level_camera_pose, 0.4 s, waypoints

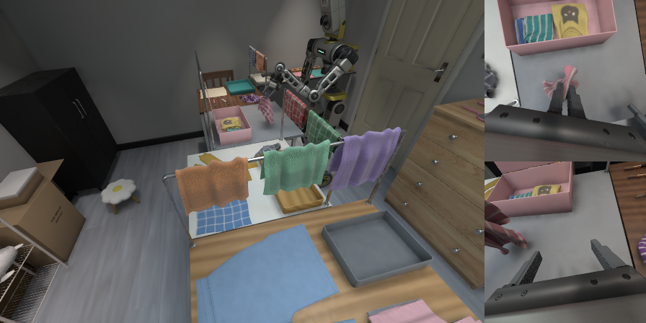R 166 648 1651, -67 66 -33, -43 1 90, 95. L 137 568 1398, -40 92 4, 16 2 99, 10. Base. Camera 1583, -4 64 77, 100 6 0
R542662663433566467457501590095 L534642600460592504516502599010 B500500500

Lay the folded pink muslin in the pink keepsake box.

R542663659434559454444501583095 L534640600461591511537505593007
